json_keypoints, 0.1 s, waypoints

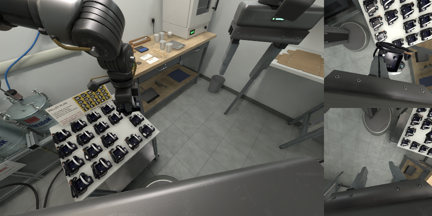R 330 -239 1310, 0 0 -100, 42 91 0, 62. L 423 76 1116, 0 9 -100, 100 2 0, 2. Base. Head -9 51. Camera 125 -12 1462, 62 -10 -78, -16 -99 0
{"right": {"points": [330.6, -239.0, 1430.3, 313.1, -276.2, 1310.4, 347.4, -202.2, 1310.2]}, "left": {"points": [423.3, 65.8, 1235.7, 434.1, 76.3, 1116.2, 412.1, 76.0, 1116.2]}, "base": [0.0, 0.0, 0.000], "head": [-0.166, 0.895]}

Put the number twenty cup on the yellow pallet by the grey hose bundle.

{"right": {"points": [329.9, -239.3, 1429.6, 312.8, -276.6, 1309.7, 347.5, -202.7, 1309.6]}, "left": {"points": [422.7, 65.9, 1236.6, 433.1, 76.2, 1117.0, 413.1, 75.7, 1116.9]}, "base": [0.0, 0.0, 0.045], "head": [-0.183, 0.889]}
